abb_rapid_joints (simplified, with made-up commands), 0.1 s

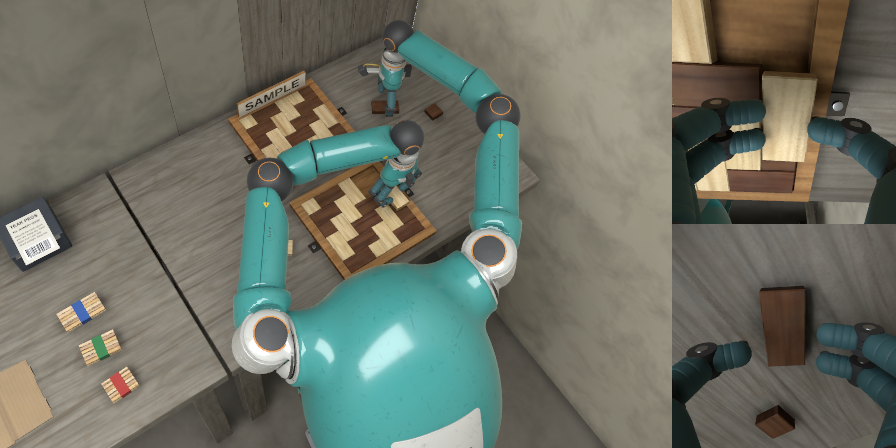R joints 119 62 -84 62 100 -89 46, 653 -285 33, 0 0 -100, 95 -32 0, 44, tips 0 -31 130, 12 30 131, -12 30 131. L joints 128 11 -73 81 -85 92 19, 389 -185 38, 0 -1 -100, 22 -98 1, 28, tips 0 25 130, 12 -20 131, -12 -20 131. Torso joints 344. Base. Camera -292 314 1423, 42 -22 -88, -37 -93 5
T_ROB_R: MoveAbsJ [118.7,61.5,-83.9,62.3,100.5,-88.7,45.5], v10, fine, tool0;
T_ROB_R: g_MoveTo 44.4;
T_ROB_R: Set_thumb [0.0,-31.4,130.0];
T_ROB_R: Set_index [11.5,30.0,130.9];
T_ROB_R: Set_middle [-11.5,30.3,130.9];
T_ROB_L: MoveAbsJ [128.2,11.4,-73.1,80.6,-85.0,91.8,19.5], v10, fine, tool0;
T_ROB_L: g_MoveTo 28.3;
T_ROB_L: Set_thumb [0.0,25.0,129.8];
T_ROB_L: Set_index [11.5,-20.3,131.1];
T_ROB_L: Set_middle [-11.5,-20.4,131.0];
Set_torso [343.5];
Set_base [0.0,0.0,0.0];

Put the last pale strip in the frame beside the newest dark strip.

T_ROB_R: g_MoveTo 44.8;
T_ROB_R: Set_thumb [0.0,-31.6,130.1];
T_ROB_R: Set_index [11.5,30.3,131.0];
T_ROB_R: Set_middle [-11.5,30.5,130.9];
T_ROB_L: MoveAbsJ [126.5,14.1,-72.8,85.3,-87.6,88.4,21.1], v200, fine, tool0;
T_ROB_L: g_MoveTo 13.8;
T_ROB_L: Set_thumb [0.0,19.6,127.6];
T_ROB_L: Set_index [11.5,-16.1,129.3];
T_ROB_L: Set_middle [-11.5,-15.7,129.2];
Set_base [0.0,-0.2,0.0];
